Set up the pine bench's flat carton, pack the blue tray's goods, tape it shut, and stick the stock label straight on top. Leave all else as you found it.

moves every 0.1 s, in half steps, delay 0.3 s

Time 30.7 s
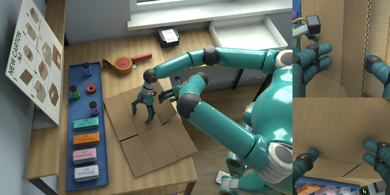C554 R486777421478589461580493440070t500456646i512543647m488543646e570713464 L517764437432574503571564529042t500538646i512478646m488478646e533686374

Rt500498500 L492500499505500489500t500499500i500505500m500505500
Lt500499500
Lt500499500i500505500m500505500
L496500498t500499500i500505500m500505500
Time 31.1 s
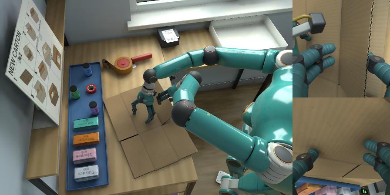C554 R486777421478589461580493440070t500456646i512543647m488543646e570713464 L515764436445583508580551532041t500542645i512484646m488484646e528685366

Rt500498500i500504500 Lt500499500i500505500m500505500
Lt500499500i500505500m500505500
Lt500499500i500505500m500505500
Lt500499500i500505500m500505500
Ri500504501 Lt500492499i500503498m500503498
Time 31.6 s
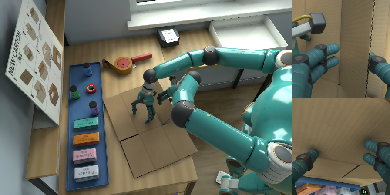C554 R486777421478589461580493440070t500456645i512543647m488543646e570713464 L515764436445583508580550532037t500545646i512490647m488490647e527685366

Lt500481498i500509495m500509495
Lt500470494i500515491m500515491
Lt500471494i500514492m500514492
Lt500475493i500515494m500515494
